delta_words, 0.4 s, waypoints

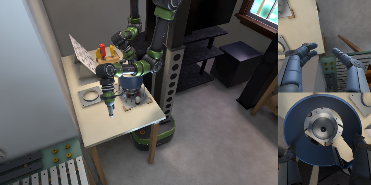R -62 817 1052, 0 100 0, -93 0 36, 126, tips 0 -85 141, 12 78 145, -12 77 146. L -146 777 624, 0 100 0, 17 0 -99, 38, tips 0 28 145, 12 -27 146, -12 -27 147. Base. Camera 1867, 0 71 70, 100 -1 0

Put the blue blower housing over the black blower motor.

R right 4 down 11 near 1 tipaway 1 ccw 1t500481487i500516491m500517491 L right 0 open 1t500501500i500500500m500501500 B500500500
